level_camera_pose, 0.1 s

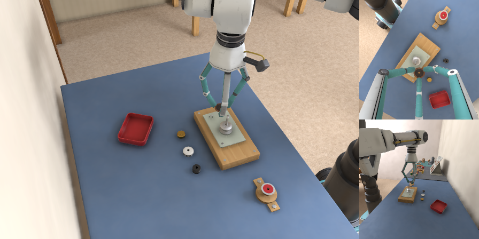R 109 633 611, 0 100 0, -89 0 -45, 27, tips 0 -19 199, 17 10 199, -18 10 199. Camera 759, 0 75 67, 100 0 0
R527658403500600500411500455027t500500500i500500500m500500500

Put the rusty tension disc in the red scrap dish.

R514658404500600500405500468012t500511497i488492496m514491495
